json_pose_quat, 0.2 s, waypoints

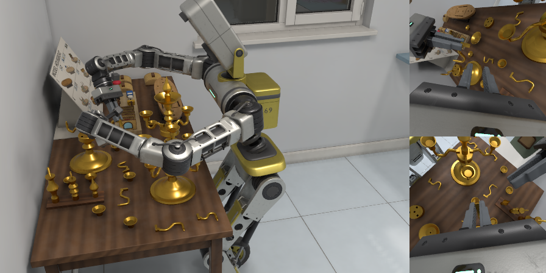R 460 -64 1028, -26 54 -80, 66 71 26, 9. L 493 44 1027, -28 -74 -61, -25 67 -70, 24. Base. Camera 484 1371 1743, -21 -84 -50, -97 25 -1
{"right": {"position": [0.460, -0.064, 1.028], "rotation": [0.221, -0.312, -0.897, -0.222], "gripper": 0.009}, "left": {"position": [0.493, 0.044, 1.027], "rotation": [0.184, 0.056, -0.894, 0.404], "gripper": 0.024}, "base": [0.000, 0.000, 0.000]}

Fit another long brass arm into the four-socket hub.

{"right": {"position": [0.491, -0.103, 1.018], "rotation": [0.189, -0.559, -0.800, -0.109], "gripper": 0.000}, "left": {"position": [0.498, 0.055, 1.035], "rotation": [0.184, 0.058, -0.895, 0.403]}}
